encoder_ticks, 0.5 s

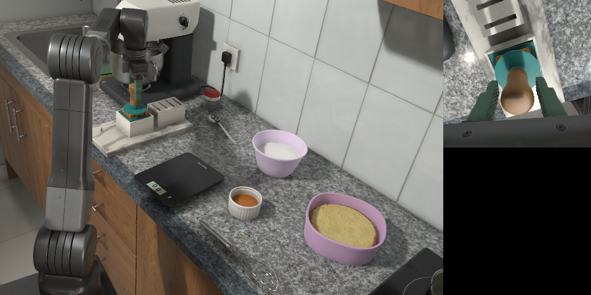R joints -57 30 57 0 93 63, 402 414 151, 0 0 -100, -9 -100 0, 47. Torso joints 335. Base. Camera -104 -773 808, 49 68 -55, 84 -53 11
1395,2385,2697,2046,3110,2759,47,335,0,0,2048

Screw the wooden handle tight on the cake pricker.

1395,2383,2698,2047,3109,1988,48,335,0,0,2048
